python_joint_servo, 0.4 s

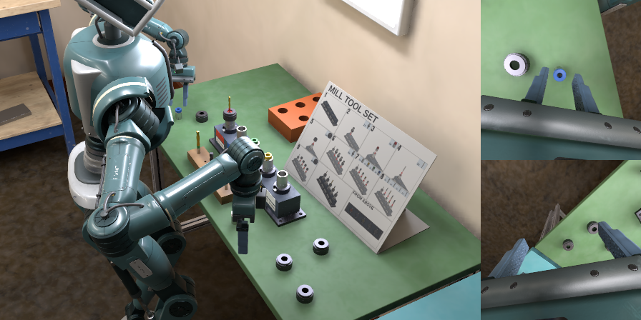R joints 120 109 -107 127 -91 105 -143, 261 -450 1030, 0 0 -100, 29 96 -1, 110. L joints 96 106 -125 135 -95 68 -81, 209 337 886, -9 -28 -96, -95 31 0, 38. Torso joints 432. Base. Camera 35 -1440 2014, 17 77 -61, 98 -21 0
right.servo_j([2.099, 1.899, -1.872, 2.221, -1.583, 1.836, -2.503])
right.gripper.move(0.110)
left.servo_j([1.682, 1.851, -2.180, 2.350, -1.651, 1.187, -1.419])
left.gripper.move(0.038)
torso.move(0.432)
base.move(0.000, 0.000, 0.000)

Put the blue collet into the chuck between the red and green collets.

right.servo_j([2.099, 1.899, -1.871, 2.220, -1.582, 1.837, -2.503])
left.servo_j([1.543, 1.791, -2.143, 2.312, -1.677, 1.073, -1.414])
